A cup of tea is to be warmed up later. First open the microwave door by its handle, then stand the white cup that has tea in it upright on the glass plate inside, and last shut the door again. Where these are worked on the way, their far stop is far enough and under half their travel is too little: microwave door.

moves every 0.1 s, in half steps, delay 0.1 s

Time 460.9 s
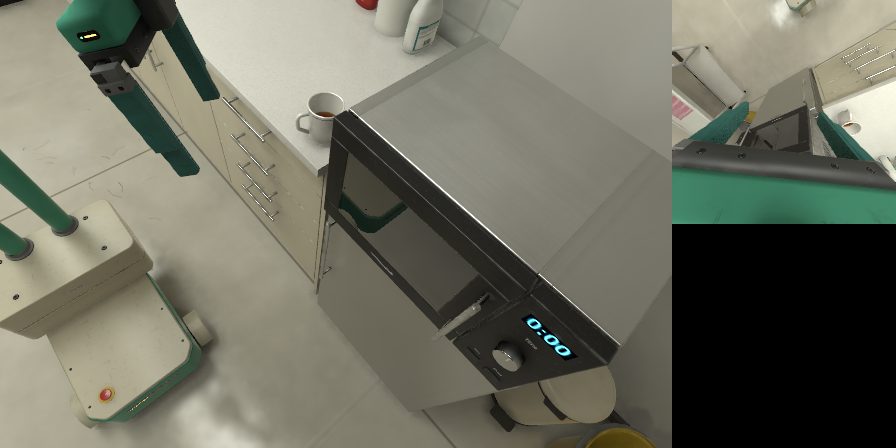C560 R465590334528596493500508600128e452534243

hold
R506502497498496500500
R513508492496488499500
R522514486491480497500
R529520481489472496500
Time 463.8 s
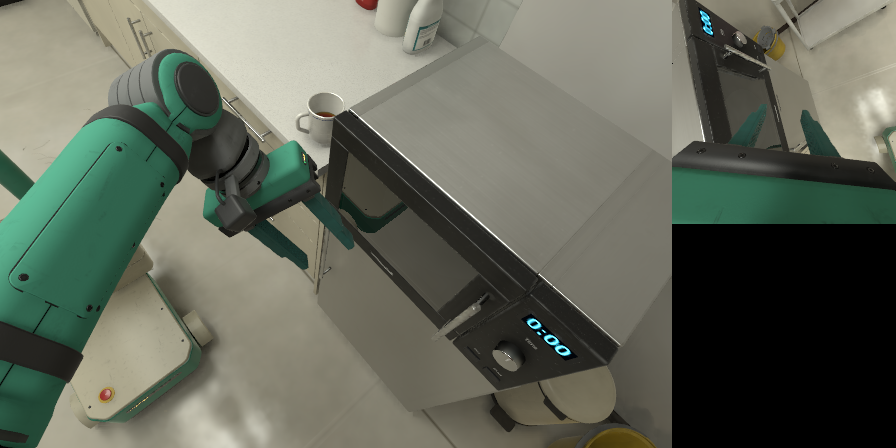C560 R509620306556582491419552475064e443554220

R531516480481468495500
R531516482481468493489
R531516480481470493500
R531516482481470493500
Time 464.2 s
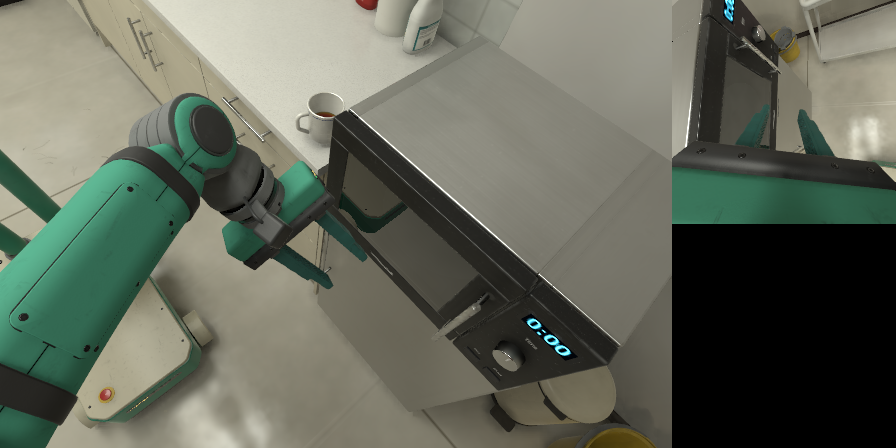C560 R515624302561579493430550449053e439554217

R533516482481468493500
R533516480479470494500
R533516480478470492500
R533516482478470492487
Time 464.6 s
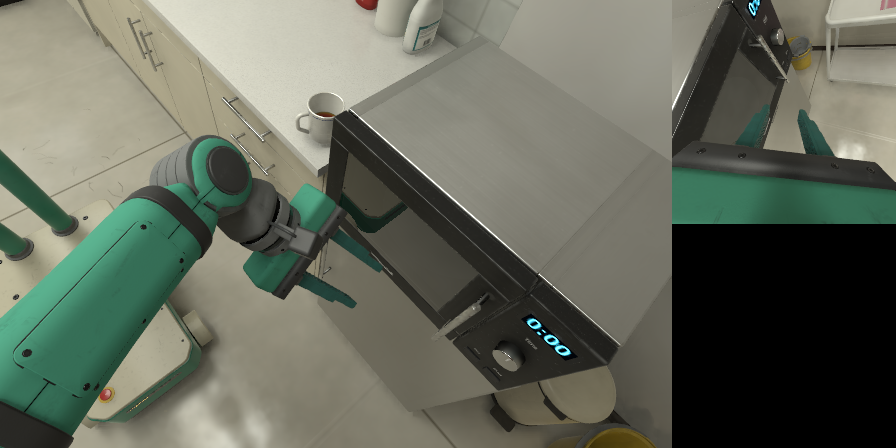C560 R523627298566575495447543427053e437553215

R533516480478472492500
R533516482476472492500
R533516480476472492500
R533514482478472490500
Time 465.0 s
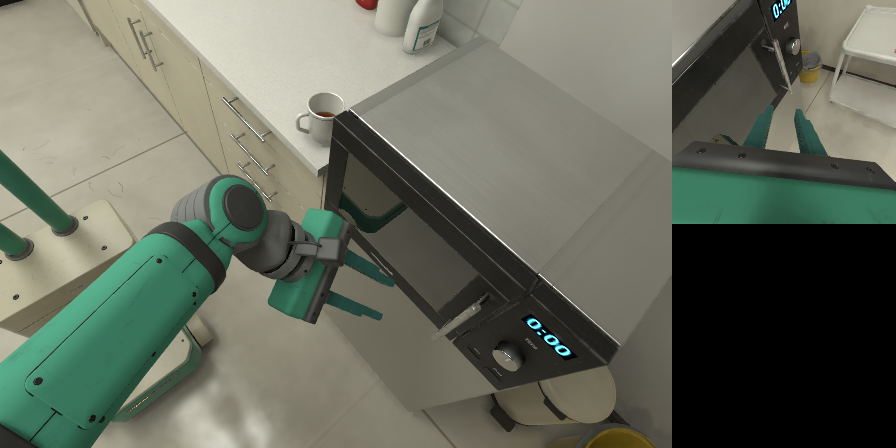C560 R530631294571570498467530410040e435553214

R535514480476472490500
R535516480476472490500
R535516482476474490500
R533514482476476490500
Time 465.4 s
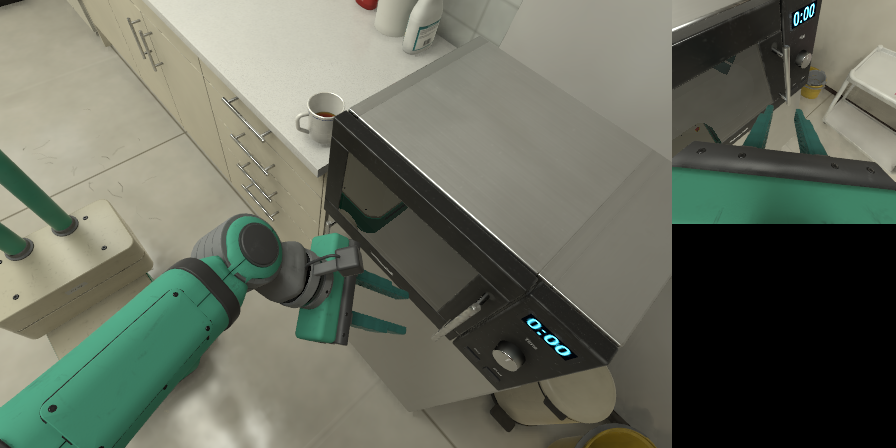C560 R538635289576564501489515402040e434552213

R528510487480480491500
R522510488485484492500
R513508494491490495500
hold
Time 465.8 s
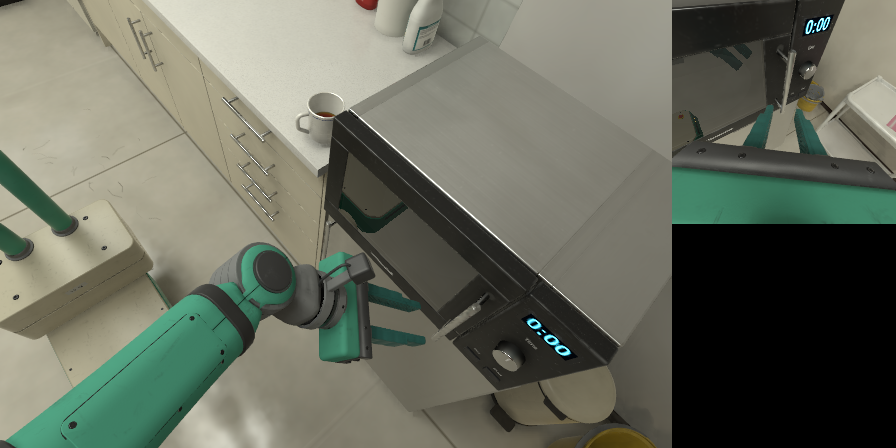C560 R544637286580560504504500400040e435553213

hold
R500498500500500500500
hold
R504502499
R514512502
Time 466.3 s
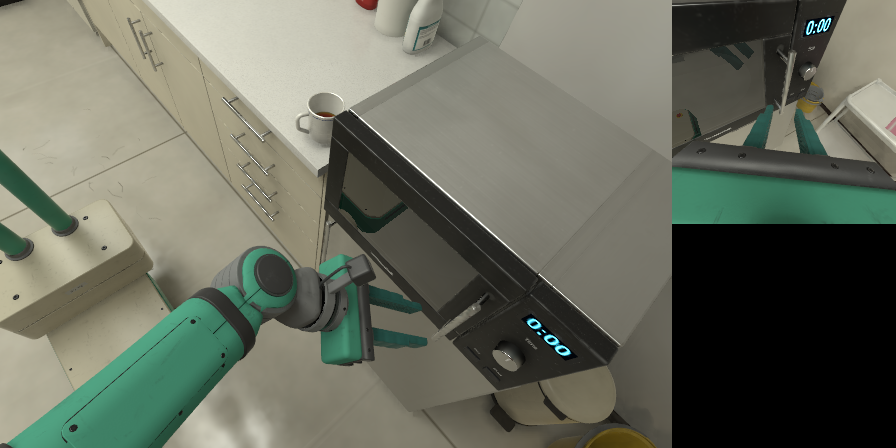C560 R544637286580560504505500400040e435553213

R529522501
R541532503
R550538506
R547536504
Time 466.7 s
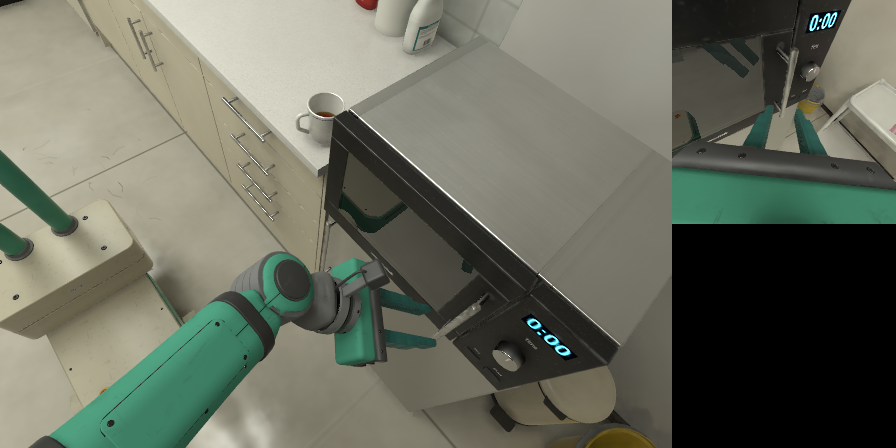C560 R550642287580560504505500400040e438557215

R541530501
R534524498
R526520500
R513510502
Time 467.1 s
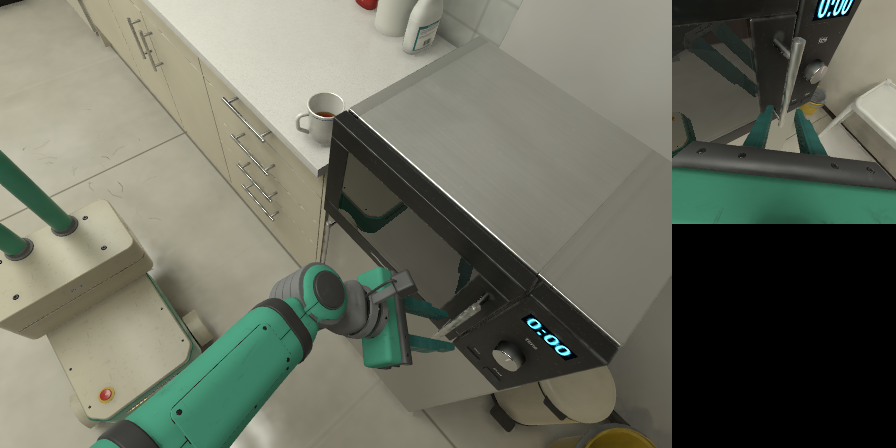C560 R559649287580560504505500400040e444564219

hold
R500498502
R500498502500500500460
hold
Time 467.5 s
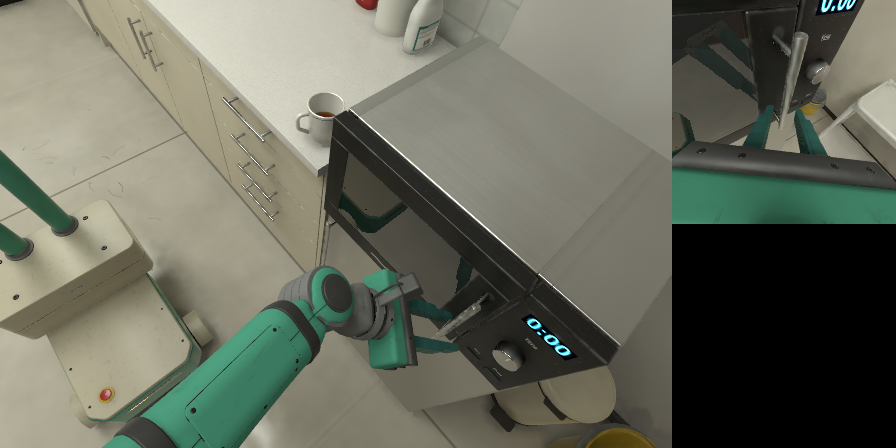C560 R561650287580560504505500400040e445565220

R500500500
hold
R495500495500502500500
R479500483500508500500
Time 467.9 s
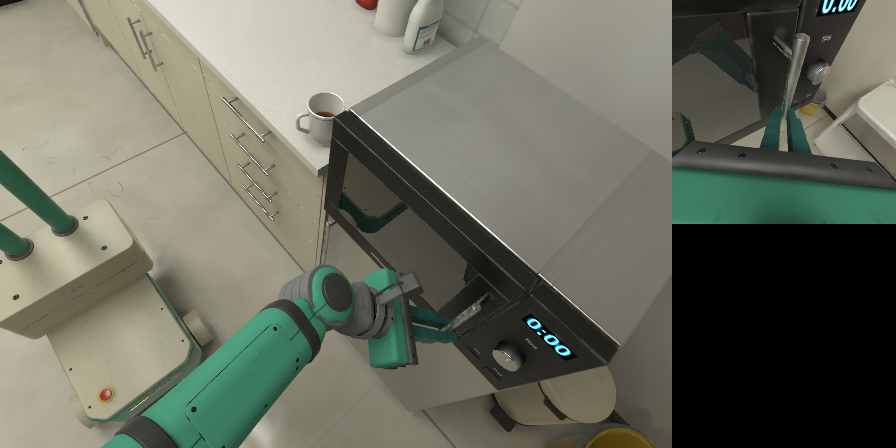C560 R561650287580560504505500400012e445565220

R456500471500518502500
R430502457501526504500
R410502450501532506500
R399502454501536506500
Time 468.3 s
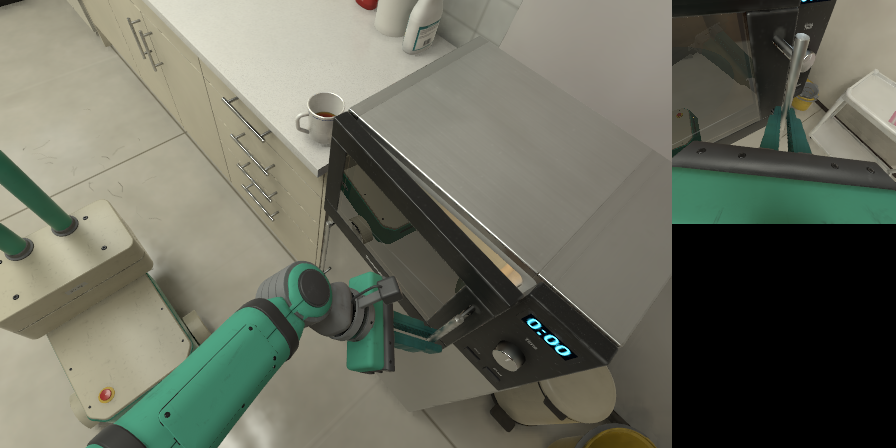C560 R552650281580560494493500400012e442566216

R392502460501538508500
R389502468502538510500e493490495
R386504475504538510500e500494502
R384504483503540508500
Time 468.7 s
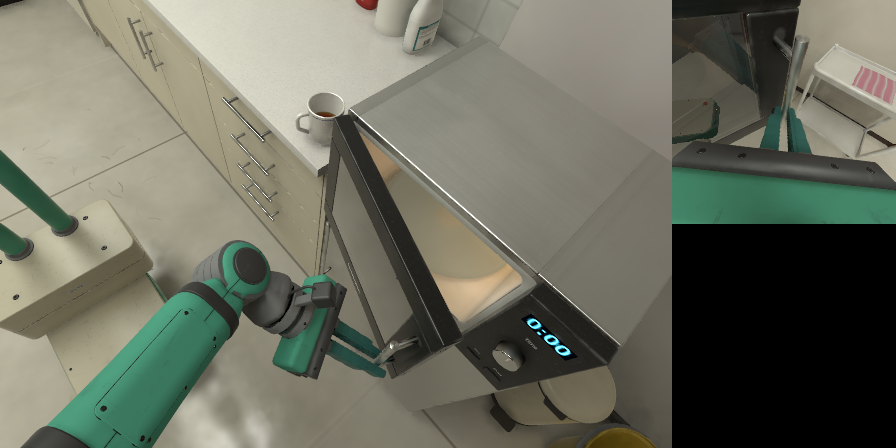C560 R529650273574562473466500406012e437566212

R383504492503540508500
R385504501506538509500e529498526
R384504510505538507500e543466548
R386504520505538507500e554448568
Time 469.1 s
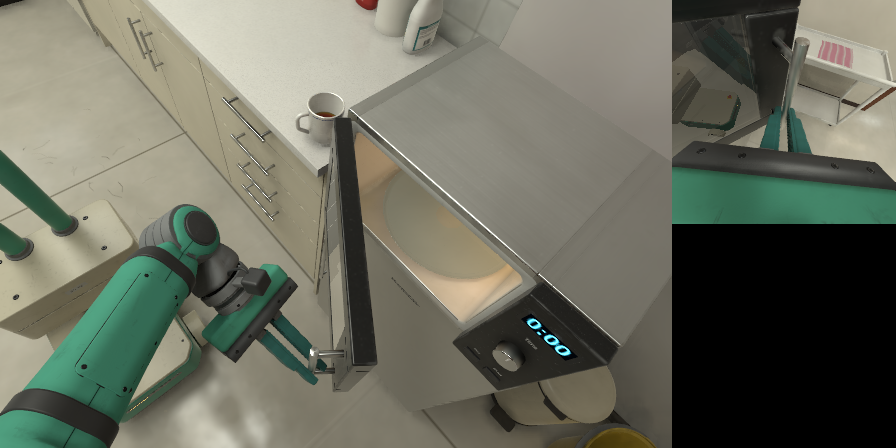C560 R503650270561564454440500420012e441567216

R387506527505538507500e559448581
R388506535505538505500e561454593
R390506543507538505500e558456604
R395506550507538505500e554456613
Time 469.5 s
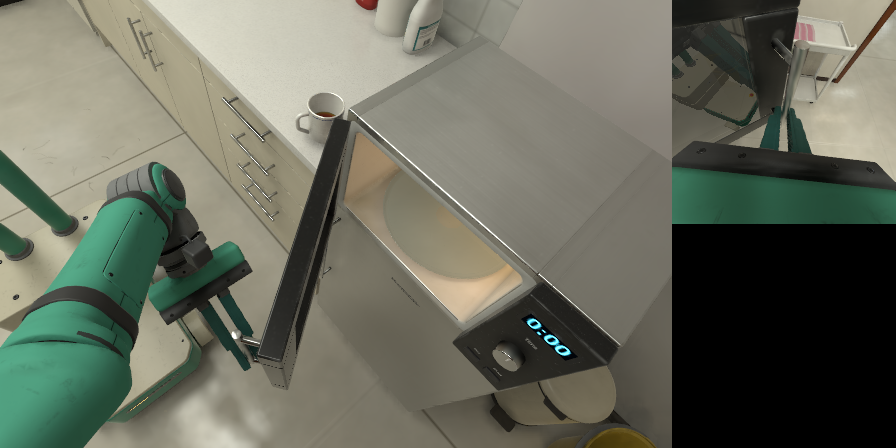C560 R479650275544566440419500441012e455557234

R398506558507538505500e547470610
R404506565507538503500e541480609
R407506573509538503500e535500596
R412506578509538503500e530524580
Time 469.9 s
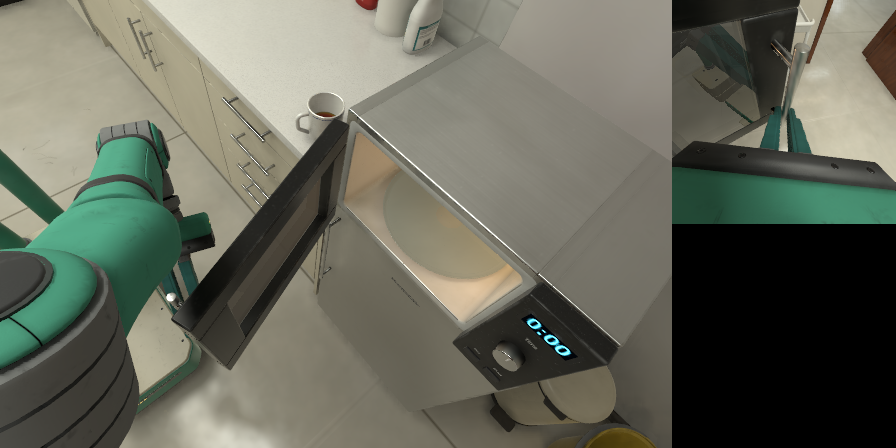C560 R457650287524568431406500467012e466550258

R419506585508538501500e523508585
R428506587508536501500e515492589
R438506586508534501500e512502573
R454506573508528501500
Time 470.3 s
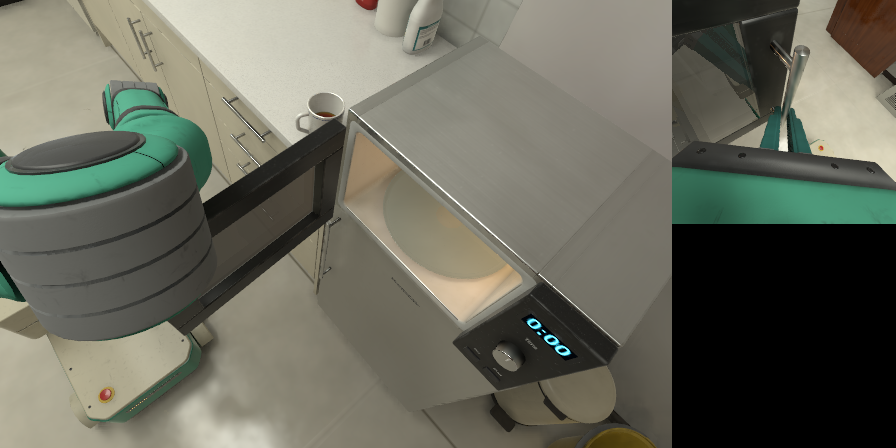C560 R439650304504570429400500495012e472552279

R471506554508520499500
R487506531506510501500
R498506511
hold
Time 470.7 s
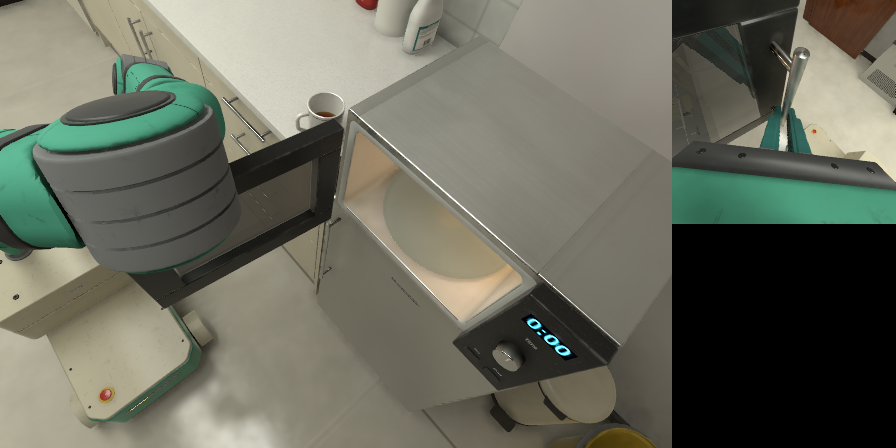C560 R431650315493571430401500510012e473554288

hold
R503506504504502499528
hold
hold
